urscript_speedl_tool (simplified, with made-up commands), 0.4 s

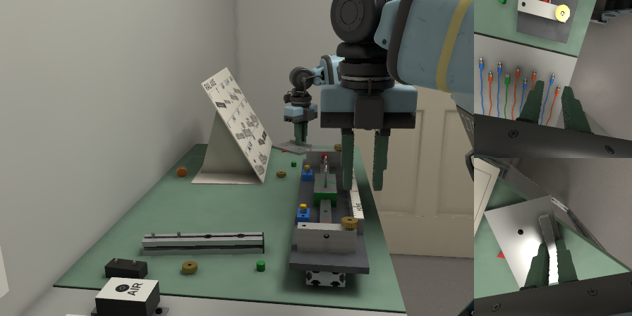R 200 386 1482, 0 100 0, 79 0 62, 12. L 157 201 566, 0 100 0, 98 0 -18, 26. Base. Camera 1268, -1 28 96, 100 3 0

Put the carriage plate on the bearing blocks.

right: speedl(in_tool([-0.018, 0.004, -0.022, 0.02, -0.01, -0.02]), a=5)
right: rq_move(254)
left: speedl(in_tool([0.000, 0.000, 0.000, 0.00, 0.00, 0.00]), a=5)
left: rq_move(194)
set_base([0.000, 0.000, 0.000])
